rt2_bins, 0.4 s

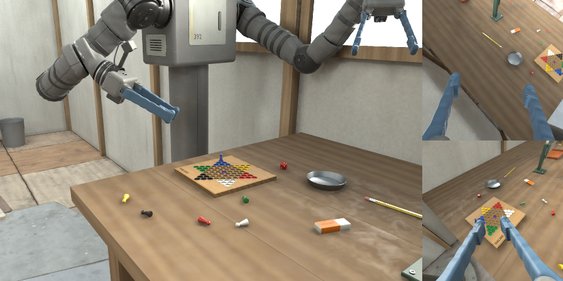R 348 -377 151, 71 49 -51, 60 -80 5, 31. L 664 77 300, 30 -50 -81, -88 -48 -3, 124. Camera 1006 -907 338, -67 68 -29, 71 70 0

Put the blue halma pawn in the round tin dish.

0 147 179 87 113 154 163 201 128 128 128 128 128 128 0
